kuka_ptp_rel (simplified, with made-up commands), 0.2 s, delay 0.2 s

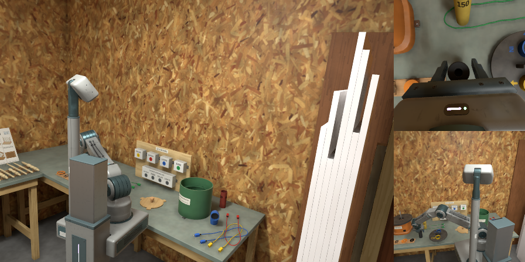R joints -68 58 -16 70 -22 45 87, 499 530 71, 49 -9 -86, -20 -98 -1, 58. Torso joints 479. Base. Camera -1053 -821 892, 91 34 -22, 37 -93 8

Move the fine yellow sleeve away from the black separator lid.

PTP_REL {A1 -1.87, A2 -4.09, A3 -0.12, A4 1.50, A5 0.12, A6 3.04, A7 -0.14}
